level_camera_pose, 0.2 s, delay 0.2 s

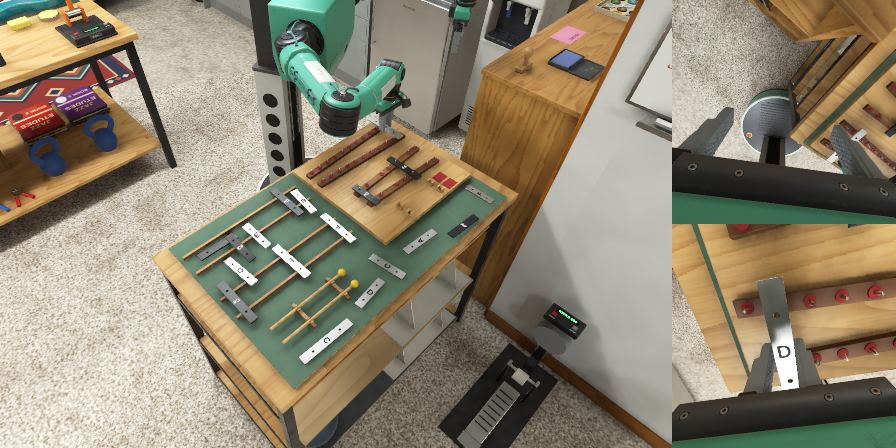R 173 975 1299, 0 100 0, -73 0 -69, 23. L 409 744 1458, 0 100 0, -33 0 -94, 110. Base. Camera 1054, 0 76 65, 100 0 0
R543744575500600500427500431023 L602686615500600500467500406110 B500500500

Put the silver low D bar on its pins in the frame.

R544746574500600500427500431015
